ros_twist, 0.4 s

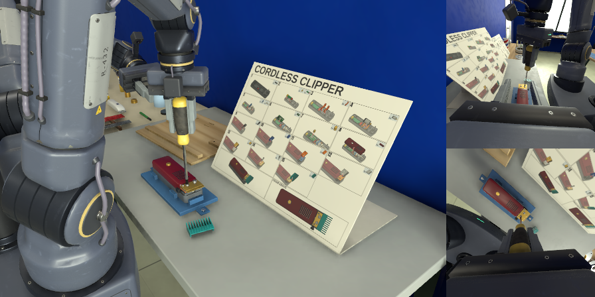R 326 -59 191, 0 1 -100, 71 -70 0, 29. L 355 103 215, 0 -97 -26, -100 0 0, 42. Base. Camera 17 -665 469, 50 74 -44, 82 -57 -3

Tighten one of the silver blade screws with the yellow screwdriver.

right_twist: {linear: {x: 0.005, y: -0.002, z: 0.000}, angular: {x: -0.01, y: 0.01, z: -2.02}}
right_gripper: {position: 0.012}
left_twist: {linear: {x: 0.000, y: 0.000, z: 0.000}, angular: {x: 0.00, y: 0.00, z: 0.00}}
left_gripper: {position: 0.042}
cmd_vel: {linear: {x: 0.000, y: 0.000}, angular: {z: 0.000}}
